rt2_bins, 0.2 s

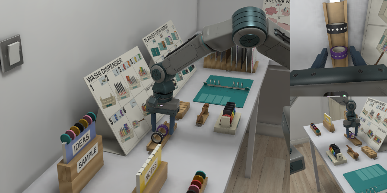R 607 32 816, 0 -1 -100, 98 -18 0, 56. Camera 428 1382 1515, 16 -91 -38, -98 -17 -1

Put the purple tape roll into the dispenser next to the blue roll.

0 128 128 128 130 129 128 219
